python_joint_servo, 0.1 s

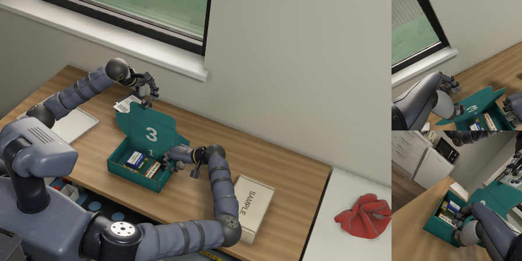R joints 65 47 -69 79 123 -62 -69, 573 -162 875, 3 31 -95, 10 95 31, 7, tips 16 39 122, 23 61 124, 6 61 124, -10 40 65, -21 39 59. L joints 83 7 -50 71 48 -89 50, 662 -30 1086, -2 -25 -97, -100 8 0, 31, tips 15 -23 124, 24 -70 125, 6 -70 125, -10 -40 66, -21 -39 59. Torso joints 632. Base. Camera -457 -553 2160, 68 21 -70, 36 -93 8
right.servo_j([1.136, 0.819, -1.196, 1.374, 2.145, -1.079, -1.203])
right.gripper.move(0.007)
right.move_thumb(0.016, 0.039, 0.122)
right.move_index(0.023, 0.061, 0.124)
right.move_middle(0.006, 0.061, 0.124)
right.move_ring(-0.010, 0.040, 0.065)
right.move_little(-0.021, 0.039, 0.059)
left.servo_j([1.451, 0.115, -0.874, 1.243, 0.839, -1.556, 0.873])
left.gripper.move(0.031)
left.move_thumb(0.015, -0.023, 0.124)
left.move_index(0.024, -0.070, 0.125)
left.move_middle(0.006, -0.070, 0.125)
left.move_ring(-0.010, -0.040, 0.066)
left.move_little(-0.021, -0.039, 0.059)
torso.move(0.632)
base.move(0.000, 0.000, 0.000)

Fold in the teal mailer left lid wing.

right.servo_j([1.133, 0.820, -1.195, 1.374, 2.142, -1.074, -1.206])
right.gripper.move(0.018)
right.move_thumb(0.015, 0.030, 0.124)
right.move_index(0.024, 0.064, 0.126)
right.move_middle(0.006, 0.064, 0.126)
right.move_ring(-0.010, 0.040, 0.066)
left.servo_j([1.448, 0.115, -0.874, 1.240, 0.834, -1.546, 0.872])
left.gripper.move(0.032)
left.move_index(0.024, -0.069, 0.125)
left.move_middle(0.006, -0.070, 0.126)
